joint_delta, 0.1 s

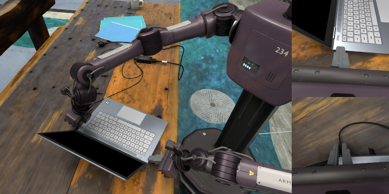R joints 73 29 -65 36 -69 -37 -31, 692 -386 18, 28 -26 -93, -89 -44 -14, 7. L joints 60 34 -82 95 -31 -11 -113, 532 -73 21, 35 -68 -64, -89 -45 0, 0. Torso joints 644. Camera 772 177 728, -43 -53 -73, -79 61 2

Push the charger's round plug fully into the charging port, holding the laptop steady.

R496502503516488497514493 L499499500499502500499501
